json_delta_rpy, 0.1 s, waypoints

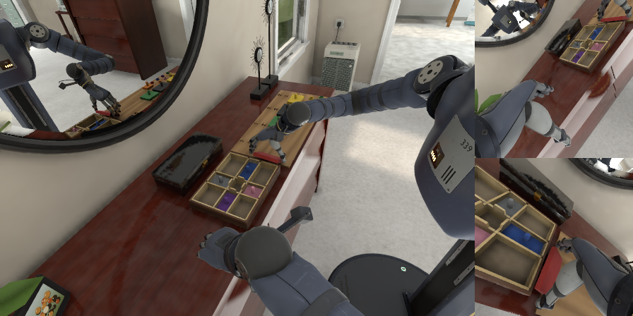R 522 -267 825, -1 0 -100, 93 -36 -1, 96, tips 15 -18 120, 21 112 121, 4 113 122, -13 113 119, -28 110 98. L 539 226 951, 0 0 -100, -77 64 0, 96, tips 15 12 123, 21 -106 124, 4 -106 125, -13 -107 122, -28 -104 102. Base. Camera 443 475 1461, 19 -73 -65, -98 -18 -9

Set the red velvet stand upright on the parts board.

{"right": {"position": {"x": -0.6, "y": 0.4, "z": -2.7}, "rotation": {"roll": 0.0, "pitch": -0.1, "yaw": 0.0}, "thumb": {"thumb_x": -0.1, "thumb_y": 0.0, "thumb_z": -0.5}, "index": {"index_x": 0.0, "index_y": 0.2, "index_z": 0.5}, "middle": {"middle_x": 0.0, "middle_y": 0.0, "middle_z": 0.1}, "ring": {"ring_x": -0.1, "ring_y": 0.0, "ring_z": 0.1}, "little": {"little_x": -0.2, "little_y": 0.0, "little_z": -0.3}}, "left": {"position": {"x": 0.1, "y": -0.5, "z": 0.2}}, "base": {"forward": 0.0, "left": -0.1, "turn_left": 0.0}}
